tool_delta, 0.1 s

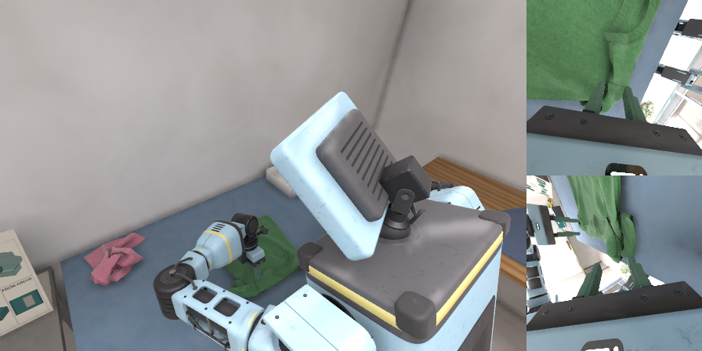R 238 837 705, -66 54 -52, 43 84 33, 46. L -11 849 595, 17 96 -22, 58 -28 -77, 33. Base. Camera 911, 1 57 82, 100 -2 0

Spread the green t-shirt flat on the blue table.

R499500518500500500500 L500497515508500500499 B500500500
